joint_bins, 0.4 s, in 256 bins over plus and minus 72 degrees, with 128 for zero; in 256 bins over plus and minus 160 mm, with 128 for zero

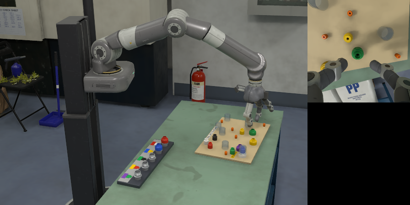R joints 17 63 21 64 -38 66 -72, 764 -75 907, 2 3 -100, 54 84 3, 44, tips 0 -35 176, 30 124 157, 0 33 178, -30 124 157. Torso joints 836. Base. Camera 561 -1900 1718, -14 92 -37, 99 13 -3

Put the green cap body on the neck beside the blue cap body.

127 134 127 127 128 122 130 74 128 128 128 128 128 128 128 128 128 128 128 128 128 128 128 128
